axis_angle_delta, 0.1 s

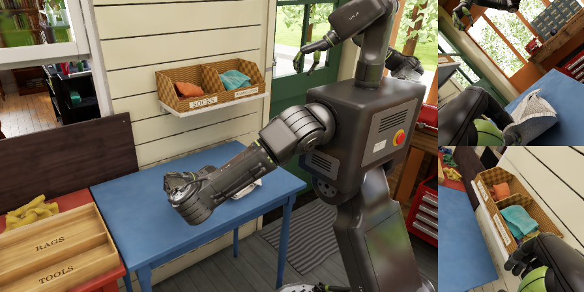R 446 -236 1228, 13 16 -98, 69 70 21, 28, tips 15 25 124, 21 68 125, 4 68 125, -12 68 121, -27 70 109. L 410 205 846, 7 -60 -80, 0 80 -60, 0, tips 16 -42 123, 16 -59 127, 4 -56 126, -13 -49 122, -27 -50 109. Base. Camera -411 733 1536, 75 -48 -46, -54 -84 -2

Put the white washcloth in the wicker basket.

right position: 0.0 0.0 0.0; rotation: 0.98 0.00 0.19 0.1; gripper: 2.8; thumb: 0.0 0.0 0.0; middle: 0.0 0.1 0.0; ring: 0.0 0.0 0.0; little: 0.0 0.0 0.0
left position: 0.0 0.7 -0.9; rotation: -0.88 -0.40 0.25 0.4; gripper: 0.0; thumb: 0.3 -2.8 -1.4; index: 0.4 2.3 -0.9; middle: 0.1 1.0 -0.5; ring: 0.1 0.0 -0.1; little: 0.0 0.0 0.0
base: 0.0 0.0 0.0
